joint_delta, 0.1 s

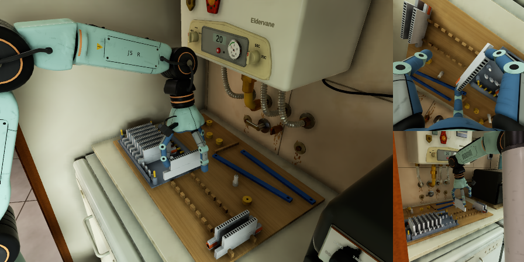R joints -1 3 94 -15 72 -83, 438 -58 140, -1 -25 -97, 3 97 -25, 111, tips 0 -63 146, 56 31 147, -56 31 147. Torso joints 105. Base. Camera 119 -526 580, 50 69 -53, 82 -58 1

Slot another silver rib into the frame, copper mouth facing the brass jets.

R423505494493522574485t500499500i492498501m509499501 B500500500
